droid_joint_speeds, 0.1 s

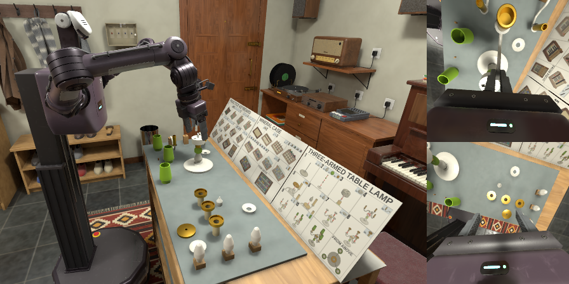R joints 144 55 -132 89 -82 29 86, 529 -362 370, 18 11 -98, 53 -85 0, 80. L joints 119 13 -127 79 -65 33 -93, 567 98 233, 0 -1 -100, 92 39 0, 10. Torso joints 758. Base. Camera 450 -1202 714, 15 90 -41, 99 -16 1

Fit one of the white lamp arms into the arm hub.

[0.01, 0.00, 0.00, 0.00, -0.01, 0.00, 0.00, 0.27, 0.06, -0.17, -0.08, -0.08, 0.11, 0.15, -0.59, 1.00, -0.002, 0.000, 0.000, 0.00]
